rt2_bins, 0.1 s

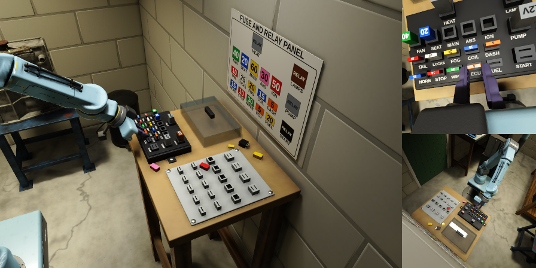R 553 220 899, 67 0 -75, 2 -100 1, 17. Base. Camera 425 -567 1509, 31 71 -63, 92 -40 0

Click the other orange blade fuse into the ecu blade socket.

0 128 128 128 128 128 128 139 128 128 128
